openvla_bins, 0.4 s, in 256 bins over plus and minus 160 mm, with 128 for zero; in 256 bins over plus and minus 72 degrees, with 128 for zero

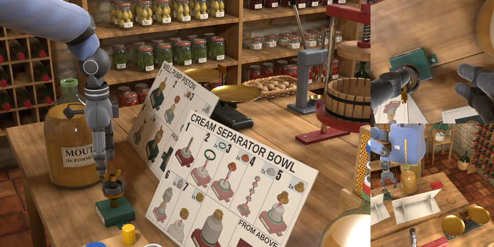R -213 99 1332, 2 92 38, -8 -38 92, 68, tips 0 -44 177, 15 46 178, -15 46 178. Base. Camera 729, -2 -92 -38

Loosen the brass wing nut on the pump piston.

156 133 115 128 128 128 121 128 127 128 128 128 128 128 128 128 128 128 128
